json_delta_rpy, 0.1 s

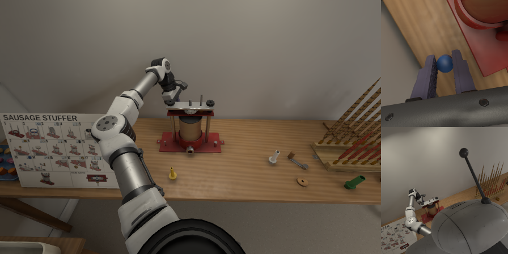R 868 67 124, -8 -30 -95, -96 27 0, 21. Base. Camera 252 1 615, 71 1 -70, 1 -100 0

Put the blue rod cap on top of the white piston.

{"arm": {"position": {"x": -6.6, "y": -3.0, "z": 21.6}, "rotation": {"roll": 0.1, "pitch": 0.0, "yaw": -0.8}, "grip": 0.01}}
